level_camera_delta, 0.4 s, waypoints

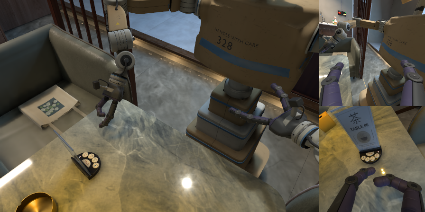R -208 651 567, -36 68 -64, -65 31 69, 0, tips 0 0 146, 0 11 109. L 264 474 502, -44 13 89, 87 -19 46, 126, tips 0 75 146, 0 -74 147. Camera 758, -1 71 71, 100 1 0

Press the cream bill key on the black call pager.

R504498507501500500500t500500501i500500500 L500500500500500500500
